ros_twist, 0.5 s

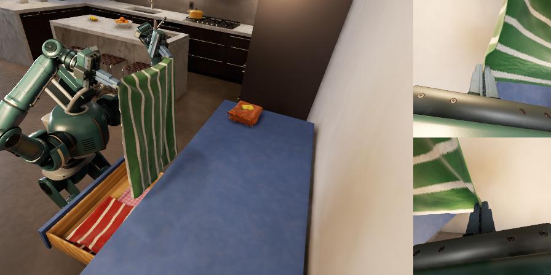R 425 -171 1430, 95 9 -31, 31 -1 95, 2. L 428 170 1429, 84 -46 -28, -32 0 -95, 2. Base. Camera 930 -751 1761, -25 78 -57, 93 37 10

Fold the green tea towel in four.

right_twist: {linear: {x: -0.069, y: 0.000, z: -0.051}, angular: {x: -0.01, y: 0.03, z: 0.00}}
right_gripper: {position: 0.001}
left_twist: {linear: {x: -0.068, y: 0.000, z: -0.052}, angular: {x: 0.00, y: 0.02, z: 0.00}}
left_gripper: {position: 0.004}
cmd_vel: {linear: {x: 0.000, y: 0.000}, angular: {z: 0.000}}
